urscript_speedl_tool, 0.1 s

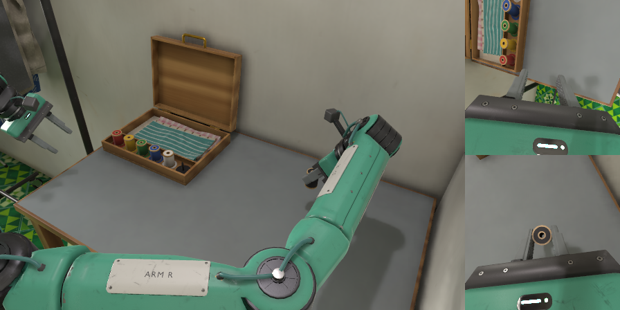R 196 570 663, -41 81 41, 71 0 70, 29. L -445 534 760, 44 86 27, -45 47 -76, 51. Base. Camera 676, 0 61 79, 100 0 0

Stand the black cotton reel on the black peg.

speedl(in_tool([0.109, -0.053, 0.067, 0.05, 0.05, -0.16]), a=5) # right
rq_move(195) # right
speedl(in_tool([0.000, 0.000, 0.000, 0.00, 0.00, 0.00]), a=5) # left
rq_move(137) # left
set_base([0.000, 0.000, 0.00])
